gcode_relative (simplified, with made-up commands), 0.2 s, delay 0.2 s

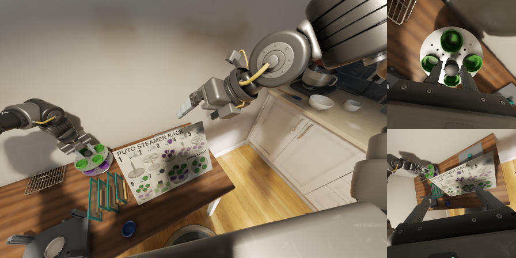R 394 -79 1301, 39 50 -77, 27 -87 -42, 110. L 590 465 955, 0 -1 -100, 68 -73 1, 42. Base. Camera 129 -14 1536, 67 -12 -73, -18 -98 0

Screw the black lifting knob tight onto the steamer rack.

T2 G91 G1 X0.1 Y0.1 Z0.0 A0.0 B-0.2 C24.0 S42.1
